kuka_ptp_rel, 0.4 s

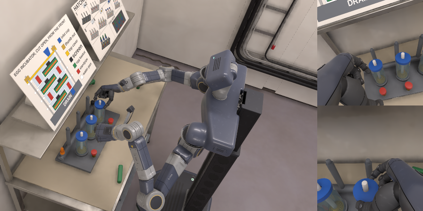R joints 21 64 -66 95 32 -70 89, 582 38 1019, 18 62 -76, 97 -25 3, 31, tips 21 15 124, 17 76 125, 6 44 63, -10 42 56, -22 42 51. L joints 68 74 -46 112 74 -94 47, 463 272 1114, 10 -35 -93, -98 -17 -5, 41, tips 16 -8 125, 15 -85 126, 7 -43 74, -10 -40 66, -22 -39 60. Torso joints 555. Base. Camera 185 1097 2344, 6 -66 -75, -94 -28 17

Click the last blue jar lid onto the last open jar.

R: PTP_REL {A1 -0.51, A2 1.28, A3 1.39, A4 0.49, A5 0.97, A6 -1.87, A7 0.47}
R: GRIP(16.4)
R: SET_thumb({thumb_x -1.3, thumb_y -16.9, thumb_z 9.1})
R: SET_index({index_x -3.4, index_y 15.9, index_z 9.5})
R: SET_middle({middle_x 0.0, middle_y 0.9, middle_z 0.0})
R: SET_ring({ring_x 0.4, ring_y 1.1, ring_z -0.6})
L: PTP_REL {A1 0.18, A2 -0.01, A3 0.17, A4 0.35, A5 0.15, A6 -0.13, A7 0.14}
L: GRIP(40.5)
